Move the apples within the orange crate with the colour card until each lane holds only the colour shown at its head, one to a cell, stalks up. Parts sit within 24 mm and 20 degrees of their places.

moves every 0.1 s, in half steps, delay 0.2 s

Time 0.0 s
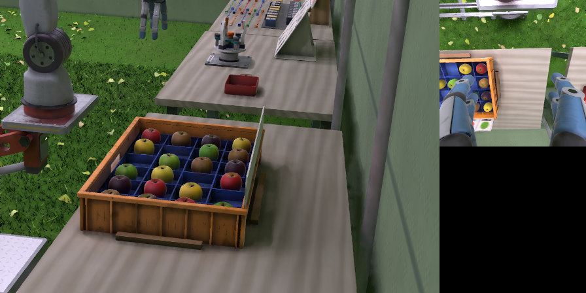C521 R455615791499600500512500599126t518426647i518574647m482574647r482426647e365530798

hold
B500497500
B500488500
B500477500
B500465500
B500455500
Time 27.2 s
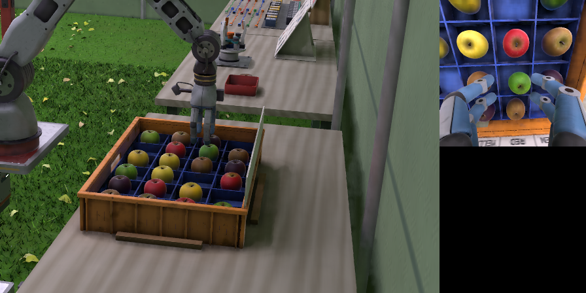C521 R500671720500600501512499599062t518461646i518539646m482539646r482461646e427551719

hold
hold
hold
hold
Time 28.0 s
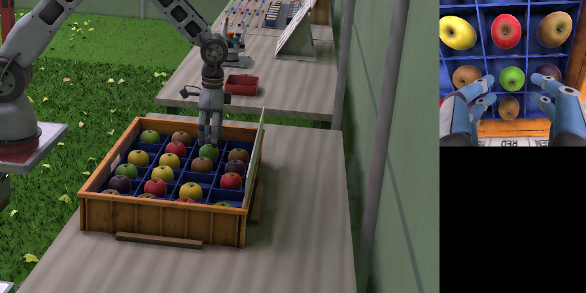C521 R503675722500600500512500599060t518462646i518538646m482538646r482462646e429552720

R500526500t500504500i500495500m500496500r500505500
R500516500t500504500i500495500m500496500r500505500
Rt500504500i500496500m500496500r500505500
Rt500499500i500496500m500496500r500505500
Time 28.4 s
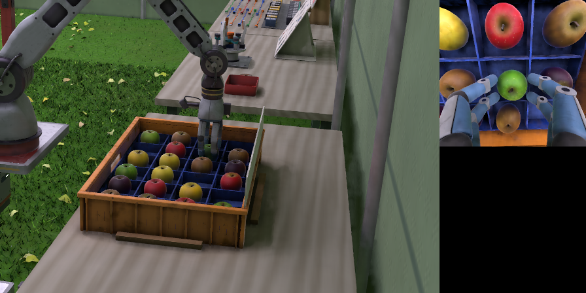C521 R503682722500600500512500599047t518468646i518531646m482532646r482469647e434556720

Ri500496500m500496500r500505500
Ri500501500m500496500r500505500
Rt500500501i500499500m500500501r500501500
Rt500508499i500489498m500490498r500511497
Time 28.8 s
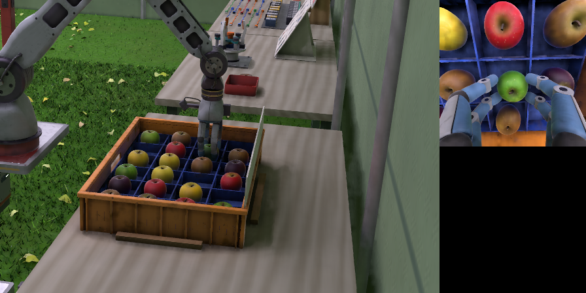C521 R503682722500600500512500599047t518467646i518530646m482529647r482472647e434556720

Rt500515497i500479494m500480494r500521493
Rt500519494i500473490m500473490r500528489
R500498500t500517495i500474491m500475491r500527490
R500486500
R503468502
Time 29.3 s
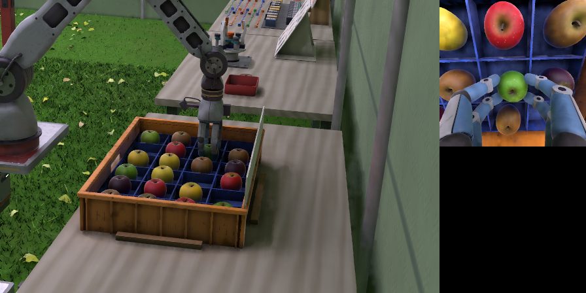C521 R503682722500600500512500599039t518472646i518527646m482526646r482474646e434556720

R520448513
R542438525503500500500
R562452538
R574478545506500499500
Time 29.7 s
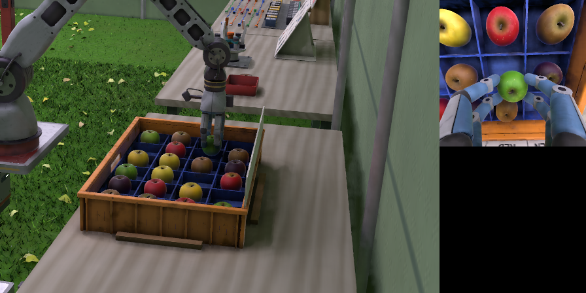C521 R505674724500600500512500599039t518472646i518526646m482526646r482474646e431554721

R577510547
R571532542504500498500
R549550531504500498500
R526554515504500498500
